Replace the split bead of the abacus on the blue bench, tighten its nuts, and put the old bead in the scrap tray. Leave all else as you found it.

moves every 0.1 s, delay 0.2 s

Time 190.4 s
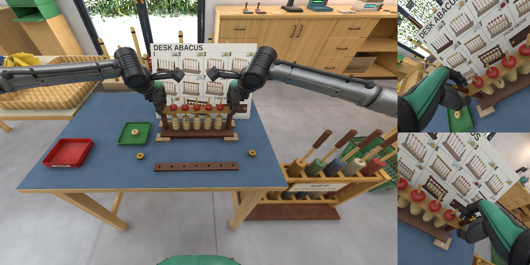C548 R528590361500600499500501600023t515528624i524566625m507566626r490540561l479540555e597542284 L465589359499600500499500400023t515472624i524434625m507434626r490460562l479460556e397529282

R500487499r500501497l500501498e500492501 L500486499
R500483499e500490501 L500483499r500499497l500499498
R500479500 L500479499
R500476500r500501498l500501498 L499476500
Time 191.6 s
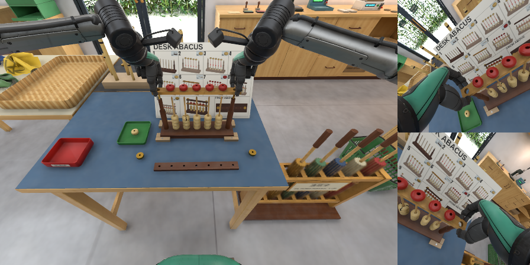C548 R528570361500600499500501600023t515527625i524566625m507566626r490542556l478541551e596534285 L465569359499600500499500400023t515472624i524434625m506434626r490457556l478458551e397522281

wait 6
R499500500
hold
hold
R500499499
L500499499
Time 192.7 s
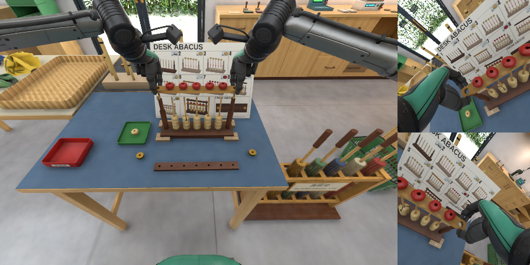C548 R528569361500600499501501600023t515527625i524566625m507566626r490542556l478541551e596534285 L465568359499600500499500400023t515472624i524434625m506434626r490457556l478458551e398521281

R500496497 L500496497
R500494493e502494498 L500493493
R500494486 L500494486500499499500
R500496479 L500496479
R500498472 L501498472500500500500
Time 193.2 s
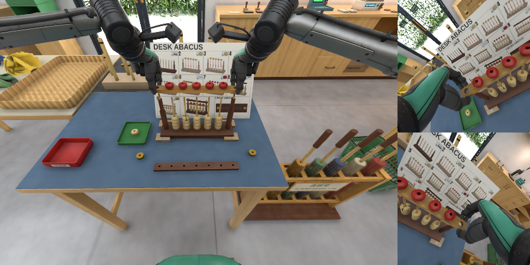C548 R528568359500600499500501600023t515527625i524566625m507566626r490542556l478541551e597533285 L465567357499600500499500400023t515472624i524434625m506434626r490457556l478458551e397521280

R500500467 L501499467
R500506463 L501506464
R500513463 L501513463e487502487
R500523469e512506489 L501524469e490505490
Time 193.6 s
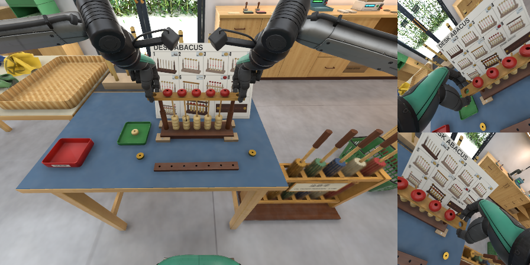C548 R528568347500600500501500600023t515527625i524566625m507566626r490542556l478541551e601533281 L465567345500600500500500400023t515472624i524434625m506434626r490457556l478458551e392521276

R500533478e509509491 L501533477e493510495
R499539487e505512494 L501540487e495514500
R499542493 L500542493e498514501
R500542497 L500543497t503485496e501516504
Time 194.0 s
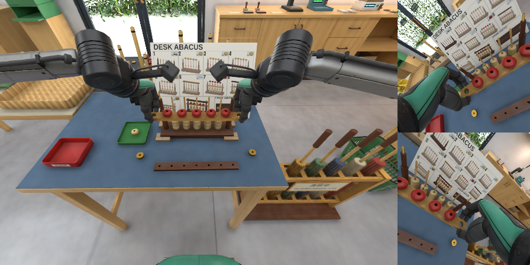C548 R528579336500600500501500600023t515527625i524566625m506566626r490542556l478541551e607535276 L465578334499600500500500400023t515472624i524434625m506434626r490457556l478458551e388523272

R500541499 L500541499e501515504
R500538500 L500539499e503514505
R499535500 L500535499500500500500
R500533499 L500533499
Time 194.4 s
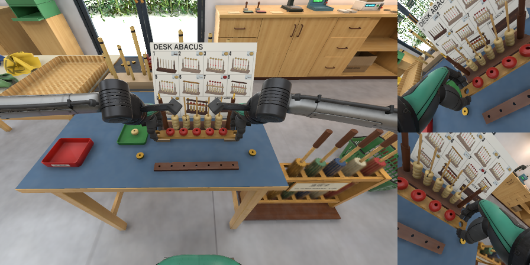C548 R528596334500600499500501600023t515527625i524566625m506566626r490542556l478541551e607542275 L465595333500600500500500400023t515472624i523434625m506434626r490457556l478458551e388530273

R500528499 L500529500
R500524499 L500525499
R500522500 L500522499
R500518500 L500518500
